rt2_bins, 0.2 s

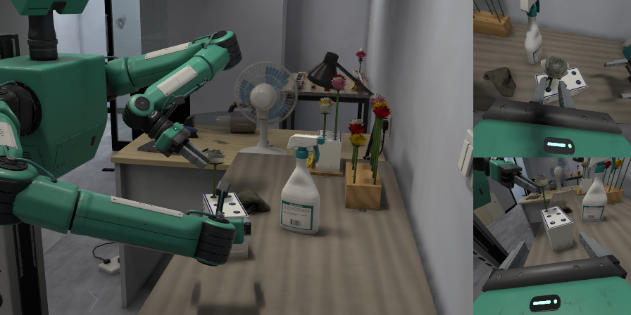R 602 -226 138, -24 94 -25, 97 25 2, 110. L 498 -10 205, 81 5 -58, 6 -100 -1, 26. Base. Camera 931 -1322 630, -24 93 -29, 97 26 1

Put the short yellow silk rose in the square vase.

0 128 128 128 128 128 128 0 110 135 145 128 128 128 195 128 128 128
